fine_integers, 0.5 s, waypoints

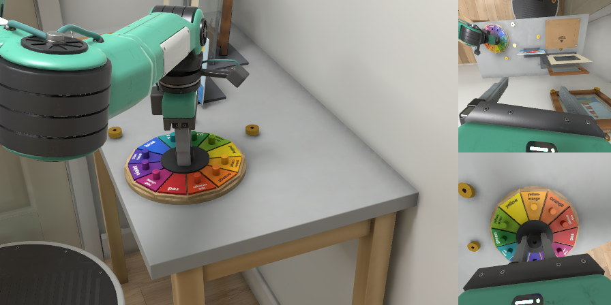R 449 -223 832, 0 0 -100, -13 -99 0, 27. L 515 87 1308, 0 0 -100, 0 100 0, 110. Camera 425 -1093 1383, 9 84 -54, 99 -13 -2
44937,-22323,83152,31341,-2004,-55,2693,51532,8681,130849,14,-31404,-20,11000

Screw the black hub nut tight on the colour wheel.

44930,-22349,82571,30370,-7986,-76,98,51603,8662,130823,12,-31410,-15,11000
